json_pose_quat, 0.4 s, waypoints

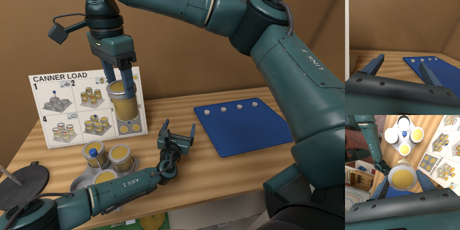R 475 -84 342, -1 0 -100, 95 31 0, 71. L 491 -273 112, 74 -67 0, -67 -74 -1, 95. Base. Head -27 40. Camera 105 -39 546, 68 -35 -65, -46 -89 0
{"right": {"position": [0.475, -0.084, 0.342], "rotation": [0.003, -0.586, -0.810, 0.000], "gripper": 0.071}, "left": {"position": [0.491, -0.273, 0.112], "rotation": [0.250, 0.660, -0.256, 0.660], "gripper": 0.095}, "base": [0.000, 0.000, 0.000], "head": [-0.478, 0.704]}

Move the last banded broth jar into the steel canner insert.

{"right": {"position": [0.468, 0.065, 0.331], "rotation": [0.004, -0.583, -0.812, 0.000], "gripper": 0.061}, "left": {"position": [0.491, -0.273, 0.113]}, "head": [-0.476, 0.704]}
